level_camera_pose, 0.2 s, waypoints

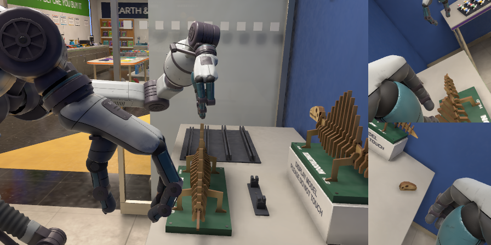R -73 241 403, 0 100 -1, 100 0 -7, 50, tips 22 23 153, 30 93 155, 6 94 154. L 57 215 874, 1 100 -7, -11 7 99, 4, tips 21 -41 153, 24 -75 155, 9 -55 91. Base. Camera 489, 0 28 96, 100 -1 0
R482560351500600499600500493050t500500500i500500500m500500500 L514554469501600493489507599004t500500500i500500500m500500500 B500500500

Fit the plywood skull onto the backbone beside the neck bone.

R482560351500600500600500493050t500499501m500500501 L512548502501600495470505595003t500501500m500501502
